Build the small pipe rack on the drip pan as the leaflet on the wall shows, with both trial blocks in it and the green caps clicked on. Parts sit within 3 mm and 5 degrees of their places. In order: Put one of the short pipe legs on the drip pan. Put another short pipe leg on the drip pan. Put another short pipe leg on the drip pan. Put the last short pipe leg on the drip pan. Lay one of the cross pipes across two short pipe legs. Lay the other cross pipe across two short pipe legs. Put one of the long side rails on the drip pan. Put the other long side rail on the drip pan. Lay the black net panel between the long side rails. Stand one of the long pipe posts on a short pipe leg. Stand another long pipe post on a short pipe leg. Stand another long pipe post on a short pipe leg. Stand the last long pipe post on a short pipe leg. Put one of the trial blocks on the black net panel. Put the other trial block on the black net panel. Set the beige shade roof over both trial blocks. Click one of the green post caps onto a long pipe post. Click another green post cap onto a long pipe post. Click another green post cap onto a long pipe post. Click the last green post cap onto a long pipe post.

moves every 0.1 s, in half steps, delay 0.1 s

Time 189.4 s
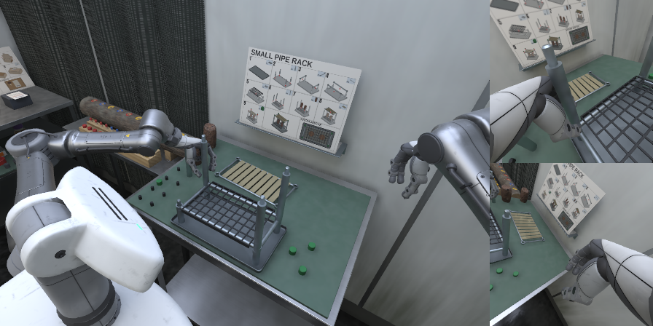C537 R594602369499600499506501600035t514525634i526577636m506576635r489543571e596588264 L471650437528593475428503431034t514475634i526424635m506424635r489456571e352619413

hold
L492494506
L476486523
L463478535
L458470540
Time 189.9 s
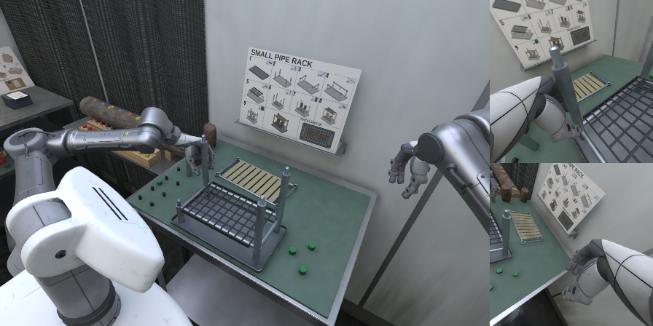C537 R594602369499600499506501600035t514525634i526577636m506576635r489543571e596588264 L469649439528593475428503431035t514475634i526424635m506424635r489456571e350617412

L456458541498494500500
L457444537498486500500
L457436535498478500500
L458438533497470497500
L456446531497464497500
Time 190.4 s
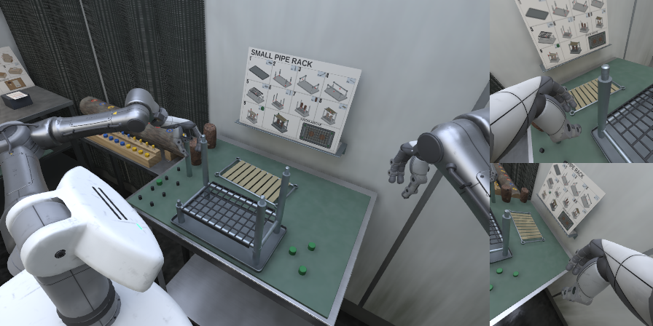C537 R594602369499600499506501600035t514525634i526577636m506576635r489543571e596588264 L458637451531592477435503424035t514475634i526424635m506424635r489456571e345610407

L456454529497462497500
L456466529497462495500
L456482529497462495500
L458500529497464495500
L458516529499464496500
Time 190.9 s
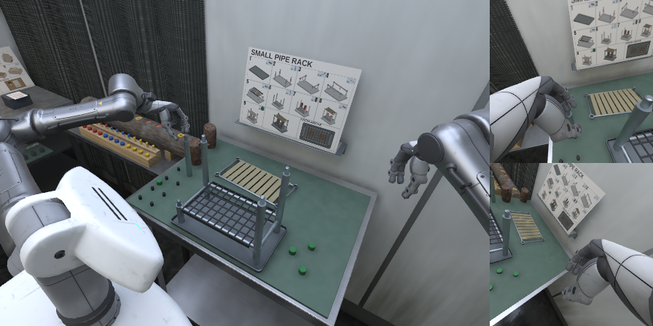C537 R594602369499600499506501600035t514525634i526577636m506576635r489543571e596588264 L446626460541590486465501406035t514475634i526424635m506424635r489456571e340603400

L461540526498466498500
L469564520498472498500
L476584515498480498500
L481598512500484498500e492520498
L484600509500488498500
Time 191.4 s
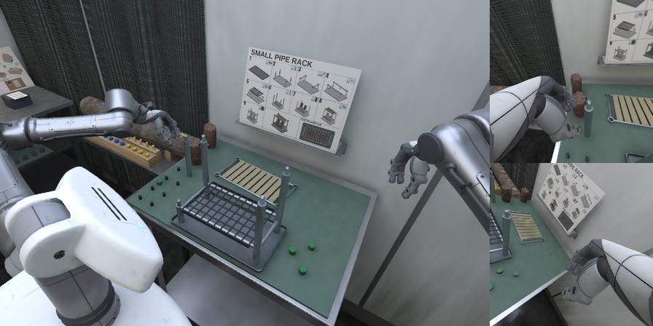C537 R594602369499600499506501600035t514525634i526577636m506576635r489543571e596588264 L438640467547588496492500400035t514475634i526424635m506424635r489456571e335603396

L486592507
L488574506
L493546503
L496522499
hold
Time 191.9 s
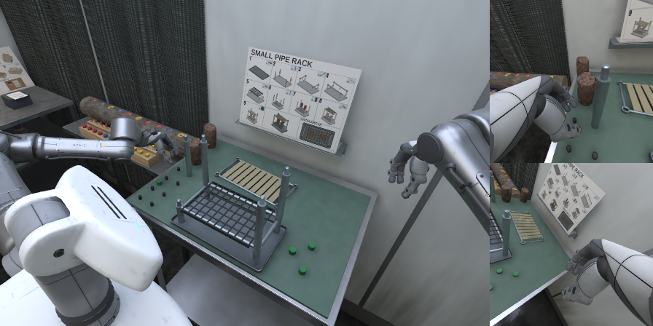C537 R594602369500600499506501600035t514525634i526577636m506576635r489543571e596588264 L434662470548588498497500400035t514475634i526424635m506424635r489456571e334610396

hold
hold
hold
hold
L521512499
L544528498
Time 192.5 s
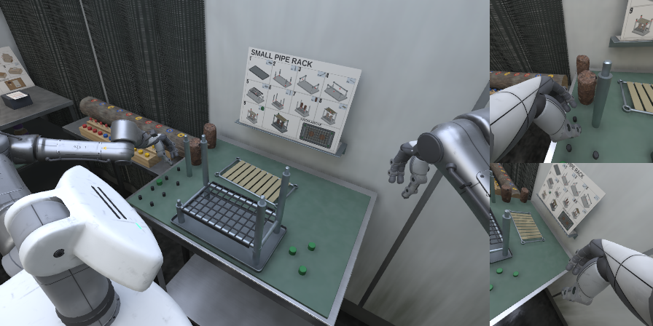C537 R594602369500600499506501600035t514525634i526577636m506576635r489543571e596588264 L435663470547588499497500400035t514475634i526424635m506424635r489456571e334610396

L556534498500498498500
L556530498
L544520496
L530508495
L515502495
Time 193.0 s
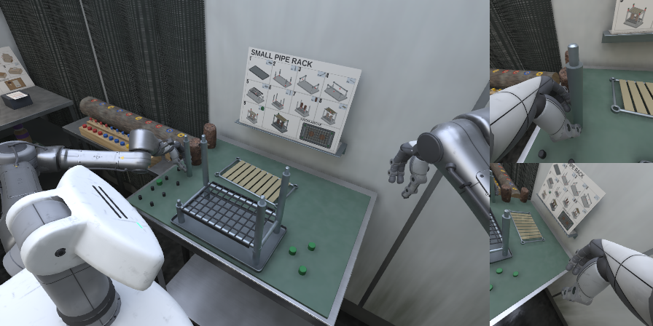C537 R594602370500600499506501600035t514525634i526577636m506576635r489543571e596588264 L448670470548588499498500400035t514475634i526424635m506424635r489456571e341624405

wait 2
Lt500499500i500501500m500502500
Lt501496500i500504500m500505500
hold
Lt501496500i500504500m500505500
Lt501497500i500504500m500505500
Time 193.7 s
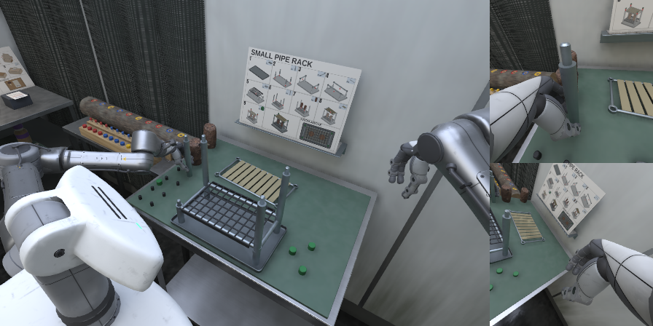C537 R594602369500600499506501600035t514525634i526577636m506576635r489543571e596588264 L449671470548588499498500400028t515472634i526427635m506428635r489456571e343626406

Lt501497500i500504500m500505500
Lt501497500i500504500m500505500
Lt501497500i500504500m500505500
Lt500501500i500504500m500505500
Li500504500m501500500
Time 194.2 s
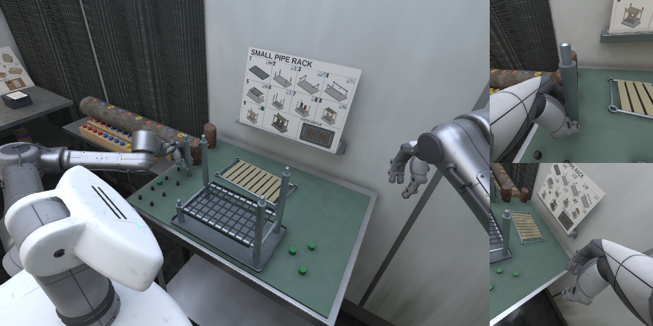C537 R594602369500600499506501600035t514525634i526577636m506576635r489543571e596588264 L449671470548588499498500400019t515468634i526433635m506434636r489456571e343626406

Li500505500m500499499
Li500505500
Lt500496499i499501499m500503499
Lt501492499i499502499m500505499r500500498
Lr500500497
